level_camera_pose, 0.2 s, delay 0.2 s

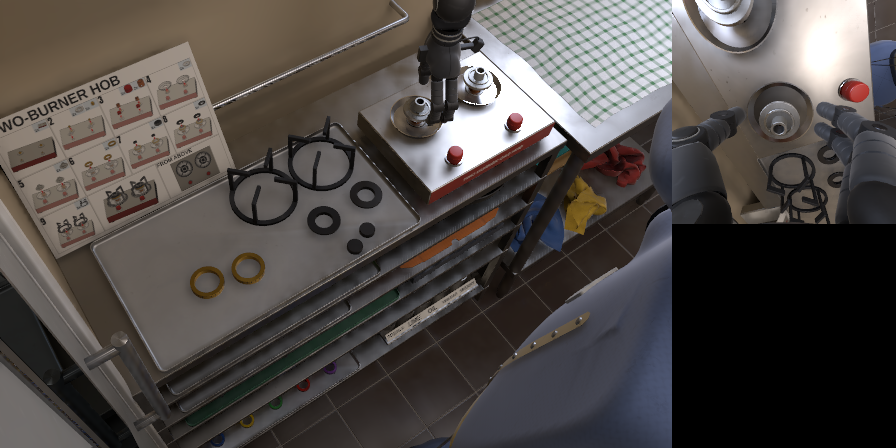R 254 1089 1004, 0 100 0, 18 0 -98, 94, tips 0 -63 177, 15 52 178, -15 54 178. Base. Camera 1229, 4 85 53, 100 -4 0
R564772501500600500518500402094t500500500i500500500m500500500 B500500500

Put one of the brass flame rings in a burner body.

R544772484500600500505500400080t500507500i500495500m500495500
